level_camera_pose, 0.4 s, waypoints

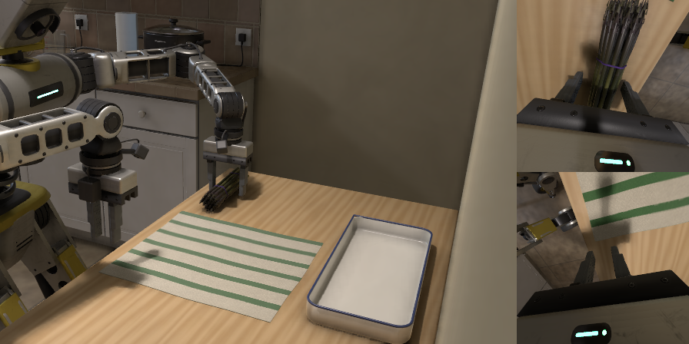R -253 455 869, -1 100 0, 92 1 -40, 30. L -57 517 1247, 0 100 0, -94 0 35, 70. Base. Camera 541, 1 35 94, 100 -4 0
R437614467499600500592501460030 L486629562500600500406500535070 B500500500

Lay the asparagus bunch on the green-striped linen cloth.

L486630562500600500406500535030
